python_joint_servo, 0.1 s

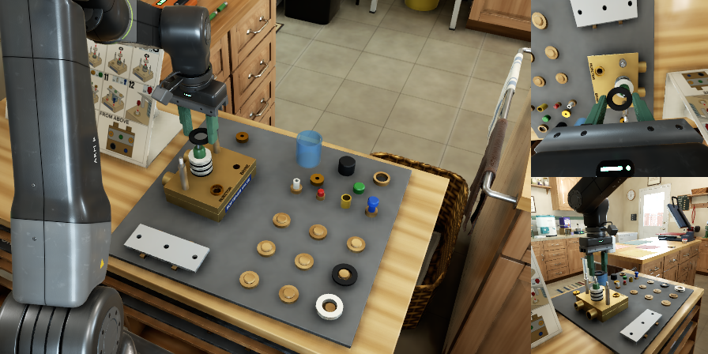R joints -21 38 86 0 56 21, 546 112 993, 0 0 -100, 0 100 0, 46. Torso joints 508. Base. Camera -120 -365 1677, 63 32 -71, 44 -90 -1
arm.servo_j([-0.358, 0.656, 1.509, -0.002, 0.976, 0.359])
arm.gripper.move(0.046)
torso.move(0.508)
base.move(0.000, 0.000, 0.000)

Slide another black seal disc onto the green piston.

arm.servo_j([-0.373, 0.671, 1.494, 0.002, 0.973, 0.371])
arm.gripper.move(0.040)
